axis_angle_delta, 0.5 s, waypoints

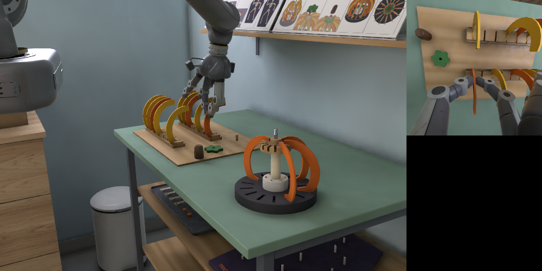R 570 463 108, -16 8 -98, -20 97 11, 1, tips 0 -13 176, 30 124 157, 0 11 179, -30 124 157. Base. Camera 232 -800 414, 23 93 -29, 97 -25 -3

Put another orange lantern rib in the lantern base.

position: -0.2 -0.4 3.3; gripper: 0.0; thumb: 0.0 0.6 -0.3; index: 0.0 -1.3 1.0; middle: 0.0 -1.0 -0.5; ring: 0.0 -1.2 1.0
base: 0.0 0.0 0.0
